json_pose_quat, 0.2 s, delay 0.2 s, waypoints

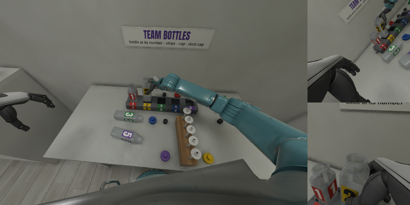R 603 -60 158, 15 57 -81, 97 -26 0, 50, tips 15 12 124, 21 77 125, 4 78 125. L 397 373 293, 0 0 -100, -90 43 0, 85, tips 15 3 124, 21 -97 125, 4 -97 125. Base. Camera 127 -13 622, 61 -11 -78, -18 -98 0
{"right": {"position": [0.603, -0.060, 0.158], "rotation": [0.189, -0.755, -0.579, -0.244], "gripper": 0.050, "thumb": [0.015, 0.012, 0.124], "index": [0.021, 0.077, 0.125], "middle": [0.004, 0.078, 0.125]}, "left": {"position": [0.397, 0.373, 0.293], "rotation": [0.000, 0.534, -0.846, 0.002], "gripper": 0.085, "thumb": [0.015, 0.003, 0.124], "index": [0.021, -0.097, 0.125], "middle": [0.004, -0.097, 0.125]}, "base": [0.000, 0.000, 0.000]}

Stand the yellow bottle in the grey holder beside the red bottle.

{"right": {"position": [0.605, -0.061, 0.154], "rotation": [0.187, -0.754, -0.580, -0.245], "gripper": 0.036, "thumb": [0.017, 0.037, 0.120], "index": [0.020, 0.062, 0.123], "middle": [0.005, 0.067, 0.123]}, "left": {"position": [0.398, 0.374, 0.293], "thumb": [0.015, 0.003, 0.125]}}
